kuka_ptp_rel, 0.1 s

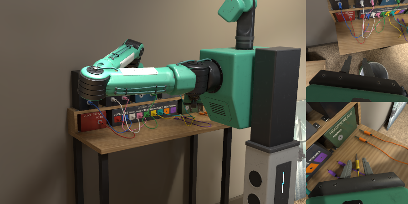R joints 67 38 -83 101 32 -98 105, 658 -260 60, 46 -45 -77, -70 -71 0, 33. L joints 97 85 -77 140 89 -80 36, 433 326 286, 44 -15 -89, -35 -94 -1, 34. Torso joints 666. Base. Camera -1108 1249 632, 80 -55 -22, -56 -83 1

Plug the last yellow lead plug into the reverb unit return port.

R: PTP_REL {A1 -0.96, A2 -0.31, A3 -0.26, A4 -0.62, A5 -0.85, A6 0.58, A7 0.58}
